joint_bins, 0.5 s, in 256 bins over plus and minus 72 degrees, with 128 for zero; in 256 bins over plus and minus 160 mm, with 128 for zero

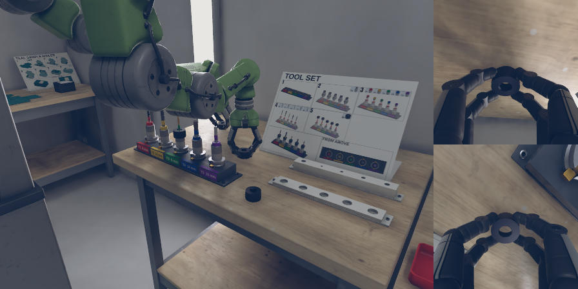R joints -15 3 54 39 140 118 25, 542 -72 39, 0 0 -100, -64 77 0, 20, tips 19 -18 146, 18 18 146, -18 17 145, -18 -18 145. L joints -2 52 -10 46 154 80 77, 742 193 32, 34 5 -94, -13 99 0, 23, tips 19 19 146, 18 -20 146, -18 -16 146, -18 16 145. Torso joints 740. Base. Camera -162 -595 425, 68 63 -38, 66 -75 -4

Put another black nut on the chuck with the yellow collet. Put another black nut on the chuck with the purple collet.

128 123 147 124 120 142 85 7 128 132 126 128 122 125 128 123 125 128 133 125 128 128 128 128 128 128 128 16 128 124 126 128 134 125 128 133 125 128 123 125 128 128 128 128
